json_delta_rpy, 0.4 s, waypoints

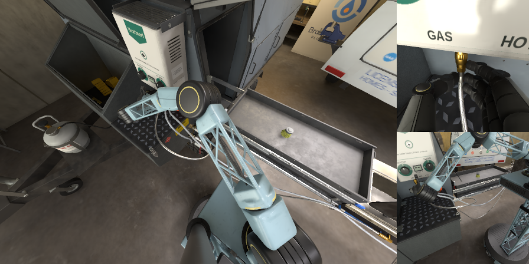R 381 868 1219, 94 21 -27, 21 -98 -3, 7, tips 0 -19 174, 30 13 179, 0 11 178, -30 10 179. Base. Camera -6 245 1853, 41 31 -86, 61 -80 0

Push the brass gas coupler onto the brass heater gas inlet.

{"arm": {"position": {"x": 4.8, "y": 3.5, "z": 3.0}, "rotation": {"roll": 2.0, "pitch": -6.8, "yaw": -4.3}, "grip": 0.00, "thumb": {"thumb_x": 0.0, "thumb_y": 34.0, "thumb_z": -18.2}, "index": {"index_x": 0.0, "index_y": -21.1, "index_z": -9.9}, "middle": {"middle_x": 0.0, "middle_y": -18.5, "middle_z": -9.3}, "ring": {"ring_x": 0.0, "ring_y": -22.6, "ring_z": -10.7}}}
